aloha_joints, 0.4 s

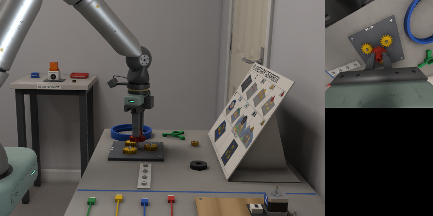R joints -34 22 -3 113 2 45 49, 428 243 67, 0 0 -100, 31 95 0, 20. Torso joints 414. Base. Camera 480 -973 422, 2 97 -22, 100 -1 2
[-0.599, 0.392, -0.047, 1.977, 0.029, 0.777, 0.851, 0.19, 0.414, 0.000, 0.000, 0.000]

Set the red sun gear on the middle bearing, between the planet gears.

[-0.596, 0.434, -0.045, 1.994, 0.032, 0.716, 0.848, 0.00, 0.414, 0.000, 0.000, 0.000]
